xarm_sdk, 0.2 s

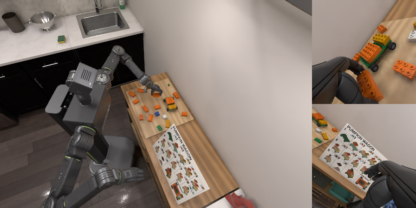R 360 -338 1152, 0 0 -100, 91 42 0, 81, tips 13 -10 103, 18 89 104, 3 90 105, -11 90 102, -24 88 86. L 420 367 908, -1 -1 -100, -99 -16 1, 58, tips 13 -5 105, 19 -76 105, 5 -76 105, -8 -33 49, -18 -34 44. Base. Camera 480 -497 2068, -4 55 -83, 99 10 2
right.set_servo_cartesian([360.2, -337.8, 1152.2, 180.0, -0.1, 115.0])
right.set_gripper_position(850)
right.move_thumb(12.6, -10.4, 103.3)
right.move_index(17.7, 89.0, 104.3)
right.move_middle(3.3, 89.6, 105.3)
right.move_ring(-10.5, 89.9, 102.2)
right.move_little(-23.7, 87.8, 85.8)
left.set_servo_cartesian([420.4, 366.6, 908.1, 179.5, -0.2, -80.8])
left.set_gripper_position(615)
left.move_thumb(13.0, -4.7, 104.5)
left.move_index(19.4, -75.8, 105.4)
left.move_middle(4.8, -75.5, 105.2)
left.move_ring(-7.8, -33.4, 48.9)
left.move_little(-17.7, -33.7, 44.0)
base.move(0.0, 0.0, 0.0)

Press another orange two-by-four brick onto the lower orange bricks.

right.set_servo_cartesian([360.5, -338.0, 1152.0, 179.9, -0.2, 115.0])
right.move_thumb(12.5, -10.3, 103.3)
left.set_servo_cartesian([487.3, 351.5, 916.5, 180.0, 0.2, -74.3])
left.set_gripper_position(457)
left.move_thumb(13.8, -25.5, 102.8)
left.move_index(18.9, -65.0, 105.4)
left.move_middle(5.1, -64.4, 104.1)
left.move_ring(-8.3, -33.9, 48.5)
left.move_little(-17.7, -34.6, 43.3)
base.move(0.0, -0.1, 0.0)
